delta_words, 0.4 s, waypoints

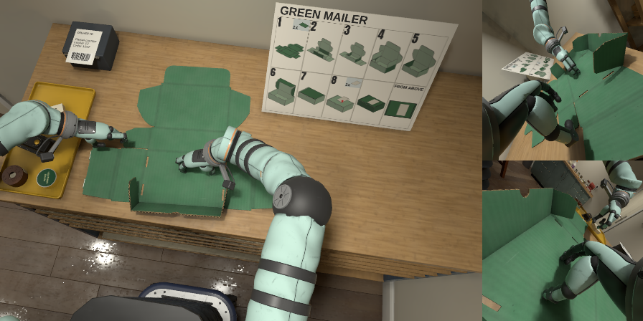R -112 936 317, -1 100 0, -99 -1 14, 60, tips 13 2 104, 18 73 105, 4 75 105. L -325 889 373, 22 98 1, -97 22 -12, 26, tips 13 -13 90, 13 -66 92, 5 -37 62. Base. Camera 950, 0 94 35, 100 0 0

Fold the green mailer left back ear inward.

R right 2 down 14 near 1 tipaway 0 close 2t500503500i500502500m500499500 L right 23 down 50 away 44 ccw 1 tipleft 4 open 1t501500500m500500500 B500500500
